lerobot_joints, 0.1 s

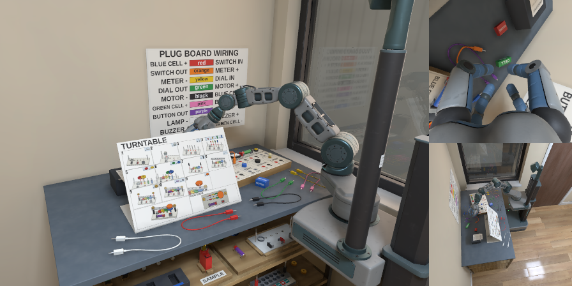R joints 29 -54 39 70 -21 33 38, 718 281 142, 37 52 -77, 91 -4 42, 46, tips 0 -32 157, 32 0 158, 0 32 158, -32 0 158. Torso joints 562. Base. Camera -468 866 610, 81 -49 -33, -51 -86 2
{"j1.pos": 28.7, "j2.pos": -53.9, "j3.pos": 39.4, "j4.pos": 70.0, "j5.pos": -21.5, "j6.pos": 32.7, "j7.pos": 38.3, "grip.pos": 28, "thumb_x.pos": 0.0, "thumb_y.pos": -32.1, "thumb_z.pos": 157.4, "index_x.pos": 32.1, "index_y.pos": 0.0, "index_z.pos": 157.7, "middle_x.pos": 0.0, "middle_y.pos": 32.5, "middle_z.pos": 157.8, "ring_x.pos": -31.8, "ring_y.pos": 0.0, "ring_z.pos": 157.6, "t1.pos": 562.0, "forward.pos": 0.0, "left.pos": 0.0, "turn_left.pos": 0.0}

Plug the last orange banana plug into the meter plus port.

{"j1.pos": 28.9, "j2.pos": -54.6, "j3.pos": 41.7, "j4.pos": 71.7, "j5.pos": -24.9, "j6.pos": 25.3, "j7.pos": 64.0, "grip.pos": 28, "thumb_x.pos": 0.0, "thumb_y.pos": -31.8, "thumb_z.pos": 157.4, "index_x.pos": 31.7, "index_y.pos": 0.0, "index_z.pos": 157.6, "middle_x.pos": 0.0, "middle_y.pos": 32.5, "middle_z.pos": 157.8, "ring_x.pos": -31.9, "ring_y.pos": 0.0, "ring_z.pos": 157.6, "t1.pos": 561.4, "forward.pos": -0.1, "left.pos": 0.0, "turn_left.pos": 0.0}
